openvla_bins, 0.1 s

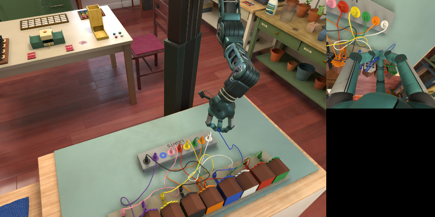R 217 72 900, 10 69 72, 96 -25 10, 3, tips 0 -13 152, 3 1 150, -12 7 153. Base. Camera 1708, 0 -72 -70

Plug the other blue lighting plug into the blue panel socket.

111 133 123 115 124 130 0 128 128 128 128 128 128 128 128 128 128 128 128
